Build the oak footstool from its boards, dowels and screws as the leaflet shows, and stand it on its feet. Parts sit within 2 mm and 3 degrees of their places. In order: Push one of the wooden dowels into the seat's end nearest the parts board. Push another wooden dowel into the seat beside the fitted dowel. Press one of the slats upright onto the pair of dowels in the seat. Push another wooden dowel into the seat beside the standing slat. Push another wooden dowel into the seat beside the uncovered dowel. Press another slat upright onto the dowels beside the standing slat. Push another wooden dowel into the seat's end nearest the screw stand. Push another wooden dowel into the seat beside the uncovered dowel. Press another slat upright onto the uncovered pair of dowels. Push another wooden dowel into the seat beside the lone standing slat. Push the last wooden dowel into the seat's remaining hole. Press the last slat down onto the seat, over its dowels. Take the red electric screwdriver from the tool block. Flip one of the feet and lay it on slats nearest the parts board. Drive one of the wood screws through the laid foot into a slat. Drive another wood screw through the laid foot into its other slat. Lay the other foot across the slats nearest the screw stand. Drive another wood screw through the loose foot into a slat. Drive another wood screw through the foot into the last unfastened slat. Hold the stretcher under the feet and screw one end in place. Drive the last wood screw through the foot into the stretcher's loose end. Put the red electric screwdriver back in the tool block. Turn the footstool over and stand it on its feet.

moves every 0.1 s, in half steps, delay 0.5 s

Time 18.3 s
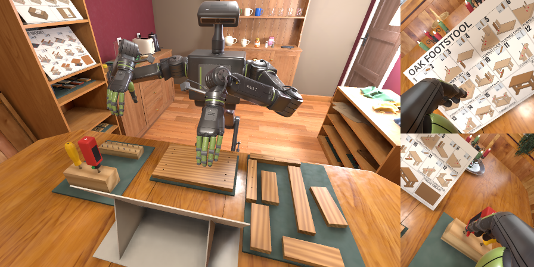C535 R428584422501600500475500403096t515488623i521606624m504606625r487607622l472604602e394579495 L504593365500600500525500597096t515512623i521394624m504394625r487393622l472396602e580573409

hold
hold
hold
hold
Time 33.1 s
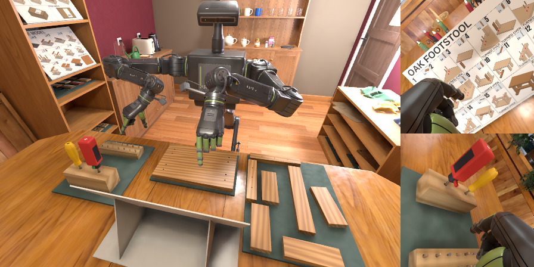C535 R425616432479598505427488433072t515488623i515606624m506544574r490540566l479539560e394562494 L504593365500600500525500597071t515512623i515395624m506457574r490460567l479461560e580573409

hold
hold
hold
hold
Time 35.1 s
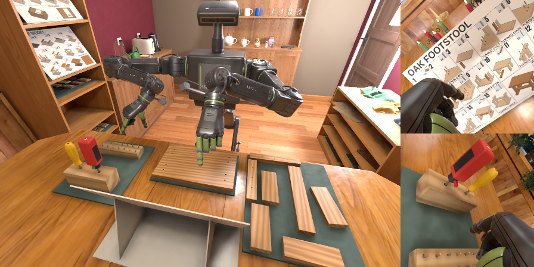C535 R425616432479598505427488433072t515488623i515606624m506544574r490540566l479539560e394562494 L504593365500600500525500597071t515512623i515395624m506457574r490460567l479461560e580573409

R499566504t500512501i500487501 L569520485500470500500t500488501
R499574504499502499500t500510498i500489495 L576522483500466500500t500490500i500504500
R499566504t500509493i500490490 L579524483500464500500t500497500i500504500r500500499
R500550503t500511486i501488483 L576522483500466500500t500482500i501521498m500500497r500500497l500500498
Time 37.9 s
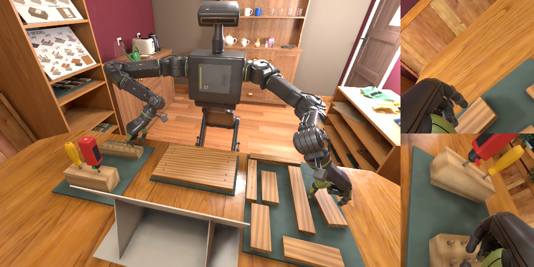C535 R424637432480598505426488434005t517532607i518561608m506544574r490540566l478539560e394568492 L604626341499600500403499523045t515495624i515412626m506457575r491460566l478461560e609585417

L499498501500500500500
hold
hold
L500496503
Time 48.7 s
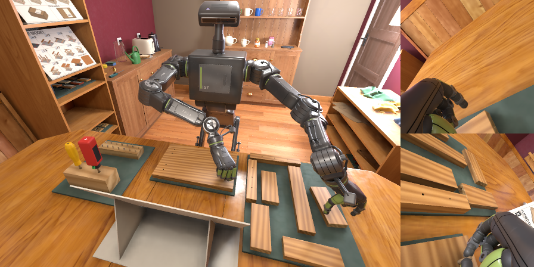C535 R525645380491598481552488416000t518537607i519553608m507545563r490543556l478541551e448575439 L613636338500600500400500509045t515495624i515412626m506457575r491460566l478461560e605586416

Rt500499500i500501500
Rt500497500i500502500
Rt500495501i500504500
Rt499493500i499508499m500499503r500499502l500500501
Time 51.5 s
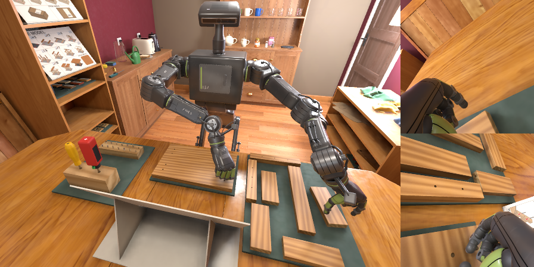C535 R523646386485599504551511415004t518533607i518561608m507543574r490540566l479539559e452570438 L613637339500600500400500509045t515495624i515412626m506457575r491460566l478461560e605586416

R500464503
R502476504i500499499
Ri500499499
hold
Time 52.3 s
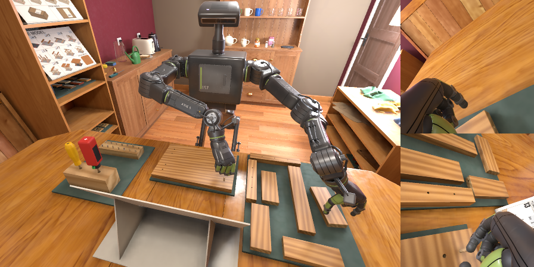C535 R523638386485599505551512415005t518533607i518563609m507543574r490540566l479539559e451566438 L613636338500600500400500509045t515495624i515412626m506457575r491460566l478461560e605586416

hold
R500498503
hold
hold
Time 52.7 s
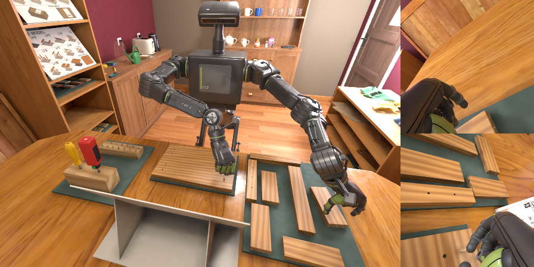C535 R523638386485599505551512415005t518533607i518562608m507543574r490540566l479539559e451566438 L613636338500600500400500509045t515495624i515412626m506457575r491460566l478461560e605586416

hold
hold
hold
hold
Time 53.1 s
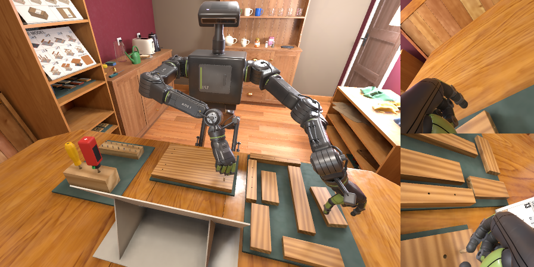C535 R523638386485599505551512415005t518533607i518562608m507543574r490540566l479539559e451566438 L613636339500600500400500509045t515495624i515412626m506457575r491460566l478461560e605586416

R496468504e499478501 L494520500
R489442506499502499500e490460505 L493544499499500499500
R461446515496514502500 L494548500
R432470529496526502500 L499536501
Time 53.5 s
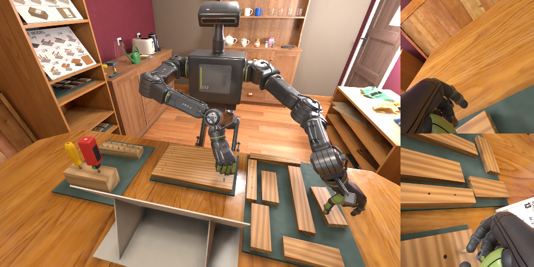C535 R523638386485599505551512415005t518533607i518562608m507543574r490540566l479539559e451566438 L613636339500600500400500509045t515495624i515412626m506457575r491460566l478461560e605586416

R415488535496532502500 L497520503
R412498535494534503500
R411502537496536504500e447488527
R412502538496536504500e447488530
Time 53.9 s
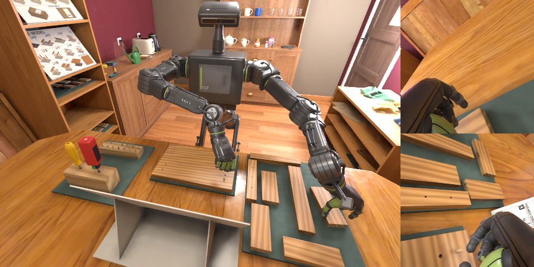C535 R521631387485599504549511414005t518533607i518562608m507543574r490540566l479539559e447559440 L612643338500600500400500509045t515495624i515412626m506457575r491460566l478461560e603589416

R413502537494534503500e449496531
R411504537494534503500e449498534
R408504537496534504500e453498535
R411502537496536504500e456500535
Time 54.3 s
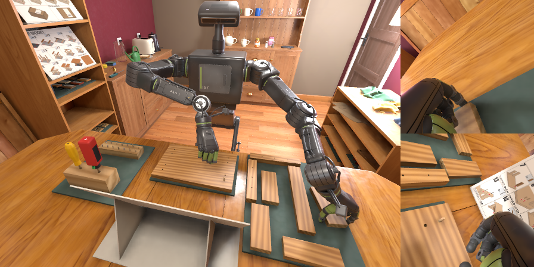C535 R503629394484599503526507404005t518533607i518562608m507543574r490540566l479539559e433556446 L612647338500600500400500509045t515495624i515412626m506457575r491460566l478461560e601590416

R412502535496536504500e453504538
R412502535493534504500e457506540
R411504537494534503500e459502544
R409502536496536504500
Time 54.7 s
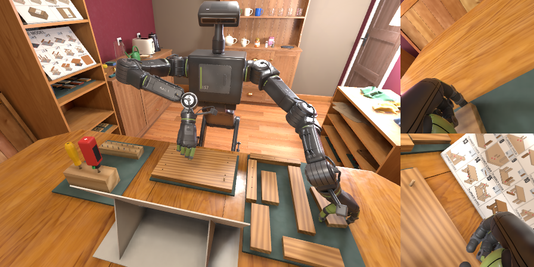C535 R483630401484599503500503400005t518533607i518562608m507543574r490540566l479539559e421555454 L612647338500600500400500509045t515495624i515412626m506457575r491460566l478461560e602591416

R412502535496534504500
R412504535494534503500
R411504537494536503500
R412504535494536503500e468506552
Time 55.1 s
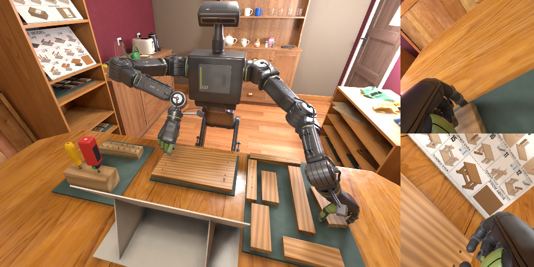C535 R464630409482598503474498404005t518533607i518562608m507543574r490540566l479539559e411556463 L612647338500600500400500509045t515495624i515412626m506457575r491460566l478461560e601590416

R413502534494534503500e475504550
R416506534496532504500e475508550 L500498503
R440522526496524504500
R464536515497516503500
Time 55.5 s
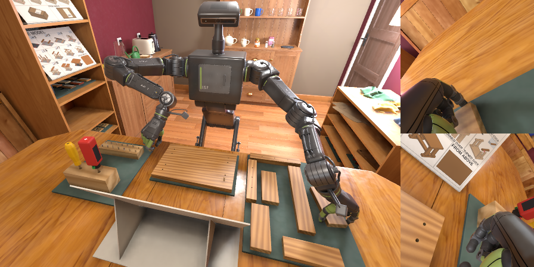C535 R444631416481598504449494414005t518533607i518562608m507543574r490540566l479539559e402559475 L612647338500600500400500509045t515495624i515412626m506457575r491460566l478461560e601591416

R485526508
R494508503
hold
hold
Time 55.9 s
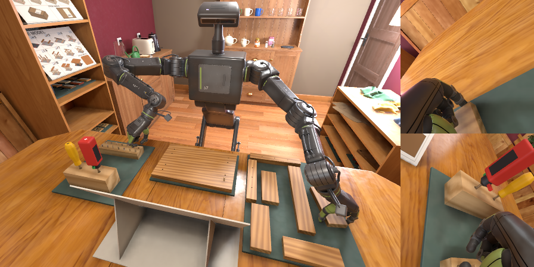C535 R426633424480598505430489430005t518533607i518562608m507543574r490540566l479539559e397561486 L612647338500600500400500509045t515495624i515412626m506457575r491460566l478461560e601590416

hold
R501498501
R503498500 L500496503
R503498500
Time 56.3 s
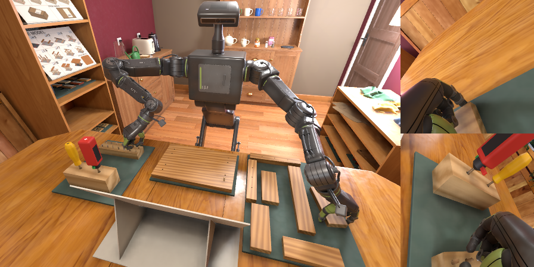C535 R422638425479598505427488433005t518533607i518562608m507543574r490540566l479539559e397563486 L612647338500600500400500509045t515495624i515412626m506457575r491460566l478461560e601591416

hold
hold
R500510503
R499520501
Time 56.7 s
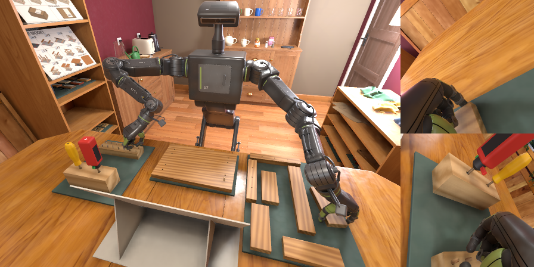C535 R422638425479598505427488433005t518533607i518562608m507543574r490540566l479539559e397563486 L612647338500600500400500509045t515495624i515412626m506457575r491460566l478461560e602590416

R499524501499502499500
R499520501
R499510501
R500502503
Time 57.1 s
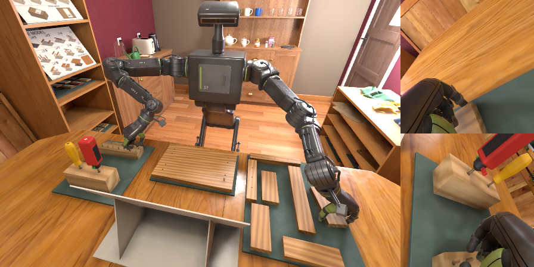C535 R423638425479598505427488433005t518533607i518562608m507543574r490540566l479539559e397563485 L612647338500600500400500509045t515495624i515412626m506457575r491460566l478461560e602590416

hold
hold
hold
hold
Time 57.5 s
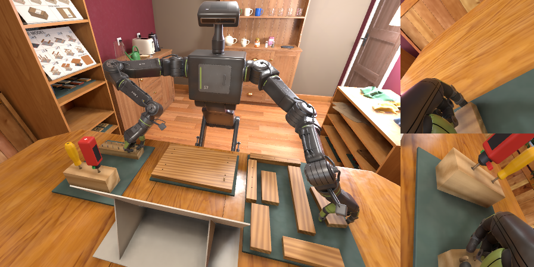C535 R422643425480598505426488434005t518533607i518562608m507543574r490540566l479539559e397565484 L612647338500600500400500509045t515495624i515412626m506457575r491460566l478461560e602590416

hold
R499498501
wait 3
Rt500504500i501495500 Lt500494500i500504500
hold
Ri501495500 Lt500495500i500504500
Ri500495500 Lt500496500i500505500
Rt500501500i500495500 Lt500496500
Rt500497499i500497499 Lt500501500i500501500
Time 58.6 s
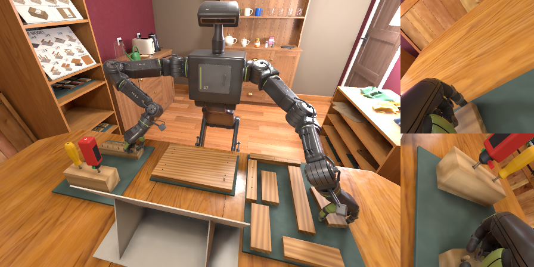C535 R422643425480598505426488434004t518533607i518561608m507543574r490540566l479539559e397565485 L612647338500600500400500509044t515493624i515412626m506457575r491460566l478461560e602590416

Rt500500498m500500499r500500499l500500499 Lt500496500i500504500m500500498r500500499l501500499
Rt500502498i500499498m500500497r500500497l500500497 Lt500495500i500505500m500500497r500500497l501500497
R500492503t500504499i500498499 L499492504t500494500i500506500m500500497
R500478503m500500497r500500497l501500497 L499484507t501494500m500500497r499500497l500500497
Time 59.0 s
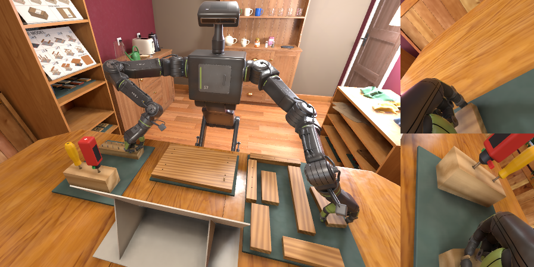C535 R422643425480598505426488434000t518536607i519555609m507543574r490540566l479539559e397565485 L612647338500600500400500509037t515489624i515416626m506457575r491460566l478461560e602590416

R501462501m500500497r500500497e499482507 L502474510m500500497r499500497l500500498
R501450501i501497499m500500497l500501498e497472509 L502462513m500500497r500500497l500500498
R520450497500492500500m500500497r500501498 L502450516500502500500m500500497l500499498
R552460483499478501500t501503499m500500497l500501499 L501436520
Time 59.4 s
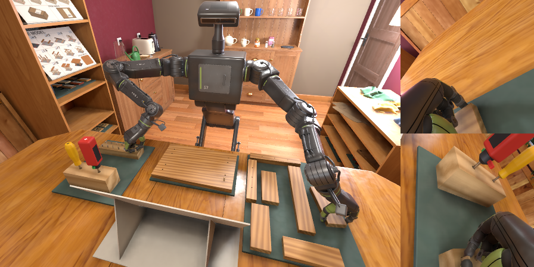C535 R422643425480598505426488434000t517536606i519554607m507544572r490540563l479539557e397565485 L612646338500600500400500509036t515488624i515417626m506457572r491460564l479461558e602590416

R578478472501468501500 L502432527501504499500t500495500m500499498r500499499l500499499
R592490469500464500500e532488440 L505426530501508499500
R595498469500464500500e539490435 L504424534501514499500
R595498469500464500500r500501499l500500499e539494438 L503422538503518500500
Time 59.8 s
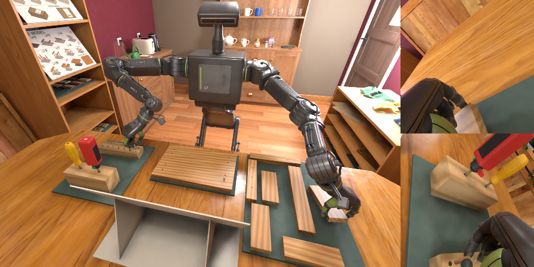C535 R424633424480598504428488432000t517536606i519553608m507544568r490540561l479540555e397560486 L612639340500600499400500509036t515488625i515417626m506457568r490460561l479460555e607588418

R595498469499462499500e539498444 L503422538504524498500
R595498469499462499500e543498445 L500424535503528497500
R592498469500464500500e544498448 L495434531503532497500
R592498469500464500500e546498450 L491442527504534496500
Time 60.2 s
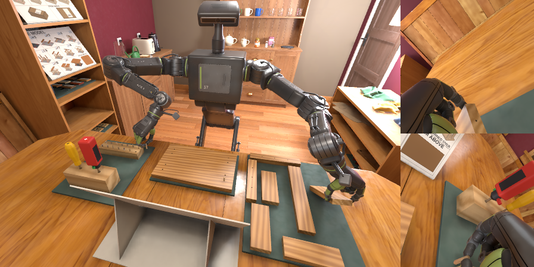C535 R443631417479598499447488416000t518537606i520553608m507544566r490541560l479540554e403558474 L613624346502600500401502516037t515488625i515417626m506456566r490459560l478459554e617584421

R594498467499462499500e548500455 L482454525504534496500
R594498467499462499500e548502457 L471464522503536497500t499494499r500499499
R592498469499464499500e548502460 L461474521503536497500
R591498467500464497500e550502464 L454482523504536496500
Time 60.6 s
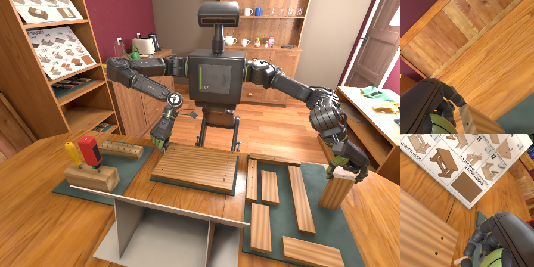C535 R464631409479598494473488405000t518537606i520553608m507544566r490542559l478540553e413557461 L613609354504600501407503536037t515488625i515417626m506456566r490459560l478459554e626579427

R592498469500462497500e550502467 L446488523504536496500
R592498469499462499500e551504469 L441490525503536497500
R591498467499462499500e556504470 L441490527503536497500
R594498467499462499500e556504473 L441494527506536497500
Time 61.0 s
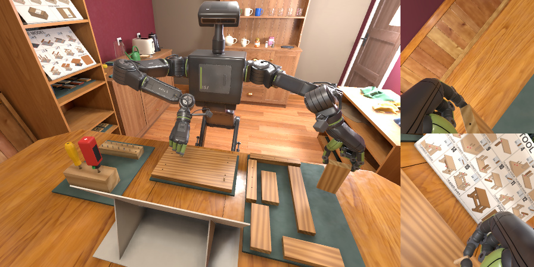C535 R485631401482598488500488401000t518537606i520553608m507544566r490542559l478540553e424557452 L608601358507600502420505559037t514488624i515417626m506456566r490458559l478459554e630576430

R590504469499466499500e553510476 L440492526503534497500
R578516472499468499500e554522477 L440492526503534497500
R559532478499476499500e540528483 L440492526503536497500
R529546489499486499500e524536489 L440494526504536496500
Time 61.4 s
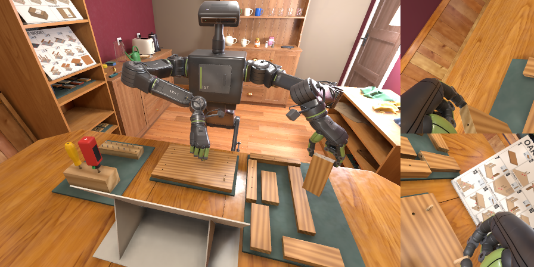C535 R506631394486598484529489405000t518537606i520553608m507544566r490542559l478540553e436558444 L596599363511599502439506579037t514488624i515417626m506456566r490458559l478459554e631576431

R508540497e514530494 L440494526504536496500
R499518501 L440492526503536497500
L441492527503536497500
L441492527503536497500
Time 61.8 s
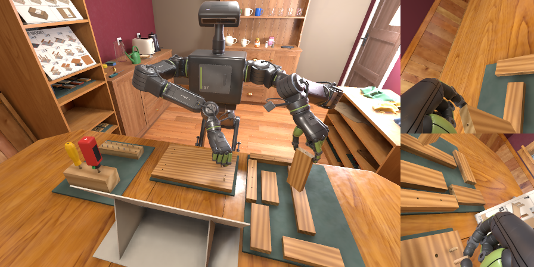C535 R524635387490598481550489414000t518537606i520553608m507544566r490542559l478540553e447561440 L584599368514599500462505593037t514488624i515417626m506456566r490458559l478459554e629576429

L443494526503536497500
L444494524504534496500e487494488
L451494523503528497500
L460494517501522499500
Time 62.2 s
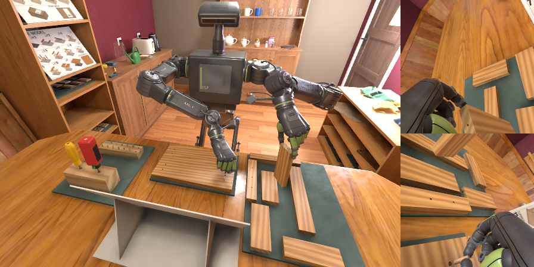C535 R525640387491598481552488415000t518537606i520553608m507544566r490542559l478540553e449565439 L571598374518598498489504599037t514488624i515417626m506456566r490458559l478459554e626576427

L471496514503518500500
L479496511501512499500
L488496507501508499500
hold
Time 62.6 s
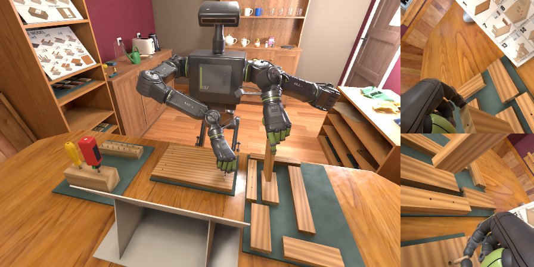C535 R525640387491598481552488415000t518537606i520553608m507544566r490542559l478540553e449565439 L559597378520598496514501599037t514488624i515417626m506456566r490458559l478459554e623575424

hold
hold
R502504504t501503499i500496498
R504508507m500501499r500500499 Lt501495500
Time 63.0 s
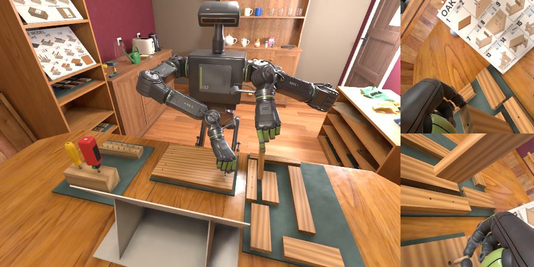C535 R525640387491598481552488415000t518537606i520553608m507544566r490542559l478540553e449565439 L555597380520598495524500597037t514488624i515417626m506456566r490458559l478459554e621575423

R502508504t501504499l500501499
R499504501
R496504499m500500499r500501499
R497504497
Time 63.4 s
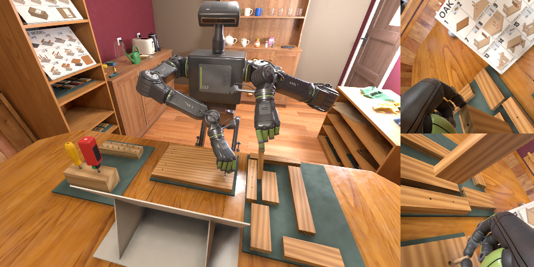C535 R525641387491598481552488415000t518537606i519553608m507544566r490542559l478540553e449565439 L555597380520598495525499597037t514488624i515417626m506456566r490458559l478459554e621575423

R497504500
R500504503
hold
hold
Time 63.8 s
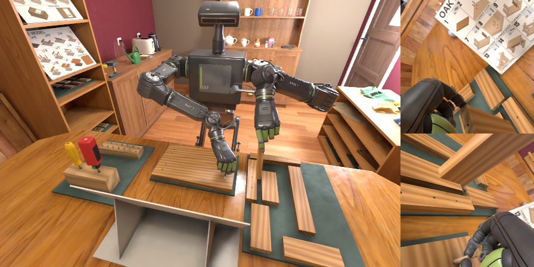C535 R526643387491598481552488415000t518537607i519553608m507545565r490542558l478541552e449567439 L555597380520598495525499597037t515488624i515417626m506456566r490458559l478459554e621575423

hold
R500502503t501506497i501494496
Rm500500499r499500499l500500499
R499506504
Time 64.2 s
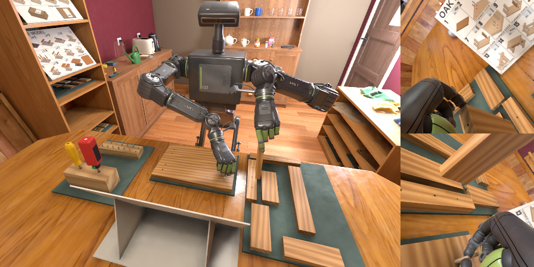C535 R525644387491598481552488415000t518537607i519553608m507544564r490543558l478541552e449568439 L555597380520598495525499597037t515488624i515417626m506456566r490458559l478459554e621575423

R499508504r500501498
R499508504m500501499
hold
hold
